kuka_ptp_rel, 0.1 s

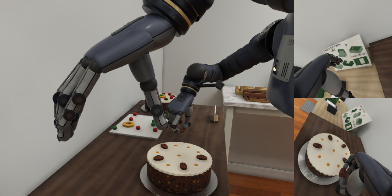R joints 40 52 -62 132 51 -63 14, 383 -96 114, 1 0 -100, 54 84 0, 15, tips 17 26 106, 17 67 108, 6 44 66, -10 41 60, -22 41 54. L joints 66 86 -47 124 70 -85 53, 457 405 330, 0 0 -100, -95 -31 0, 96, tips 15 12 123, 21 -106 124, 4 -106 125, -13 -107 122, -28 -104 102. Torso joints 793. Base. Camera 371 680 440, 16 -95 -26, -98 -17 1

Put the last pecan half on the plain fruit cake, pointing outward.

R: PTP_REL {A1 -0.10, A2 -1.57, A3 -1.07, A4 0.04, A5 -0.89, A6 -0.62, A7 -0.44}
R: GRIP(12.0)
